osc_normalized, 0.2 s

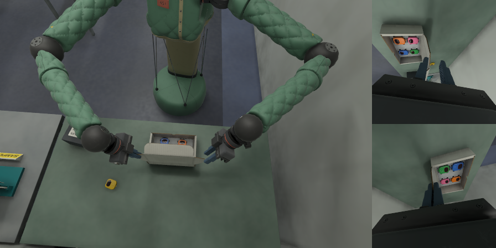R 903 32 160, -6 46 -89, -99 -13 0, 2. L 862 313 214, 36 -47 -81, 93 11 35, 28. Base. Camera 1051 251 922, -40 -6 -92, -21 98 2

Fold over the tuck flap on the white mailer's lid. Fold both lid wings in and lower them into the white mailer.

[0.000, 0.000, 0.000, 0.000, 0.000, 0.000, 1.00, 0.019, 0.000, -0.020, -0.012, 0.294, 0.019, 0.48, 0.000, 0.000, 0.000]
